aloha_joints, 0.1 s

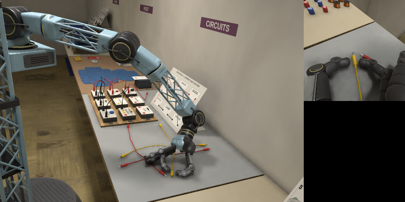R joints 59 91 8 47 -59 77 -139, 325 -742 10, -77 -20 -61, -35 92 15, 21, tips 0 -23 157, 30 125 157, 0 22 160, -30 125 157. Torso joints 708. Base. Camera -430 -1201 712, 72 58 -39, 65 -75 8
[1.026, 1.596, 0.148, 0.823, -1.037, 1.348, -2.423, 0.14, 0.000, -0.023, 0.157, 0.030, 0.125, 0.157, 0.000, 0.022, 0.160, -0.030, 0.125, 0.157, 0.708, 0.000, 0.000, 0.000]

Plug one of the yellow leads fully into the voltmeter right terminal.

[1.024, 1.613, 0.148, 0.800, -1.033, 1.362, -2.437, 0.15, 0.000, -0.024, 0.158, 0.030, 0.125, 0.157, 0.000, 0.022, 0.160, -0.030, 0.127, 0.155, 0.707, 0.000, 0.000, 0.000]
